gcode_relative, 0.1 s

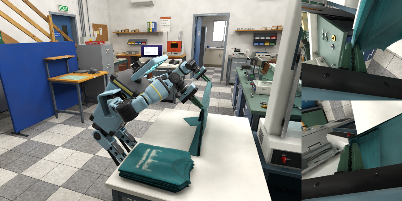R 662 -299 324, 76 -1 -65, -65 -1 -76, 4. L 655 330 326, 77 1 -64, -64 -1 -77, 4. Base. Camera 756 -1327 696, -34 89 -32, 94 35 -1

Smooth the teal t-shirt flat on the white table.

T1 G91 G1 X6.2 Y-0.4 Z-6.5 A0.0 B0.2 C0.0 S0.0
T2 G91 G1 X6.7 Y-0.1 Z-6.2 A0.0 B0.2 C0.0 S0.0
